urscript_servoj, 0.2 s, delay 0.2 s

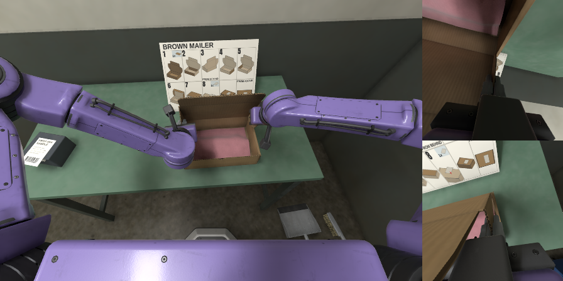R joints 104 53 67 122 -98 -76 99, 518 -165 997, 50 3 -87, 1 -100 -3, 7. L joints 114 24 47 127 7 92 102, 504 102 996, 82 10 -57, -14 99 -3, 7. Torso joints 812. Base. Head 0 58. Camera 117 1 1513, 52 0 -85, 0 -100 0
servoj([1.8087, 0.9181, 1.1647, 2.1287, -1.7084, -1.3267, 1.7292]) # right
rq_move(237) # right
servoj([1.9940, 0.4243, 0.8267, 2.2248, 0.1149, 1.6095, 1.7871]) # left
rq_move(237) # left
set_torso([0.812])
set_base([0.000, 0.000, 0.0000])
set_head([0.0003, 1.0199])

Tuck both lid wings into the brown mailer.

servoj([1.6760, 1.0046, 1.0812, 2.3033, -2.2592, -1.3099, 1.9691]) # right
rq_move(244) # right
servoj([1.9328, 0.1726, 0.6241, 2.2276, -0.2743, 1.9314, 1.9686]) # left
rq_move(244) # left
set_base([0.000, 0.000, 0.0002])
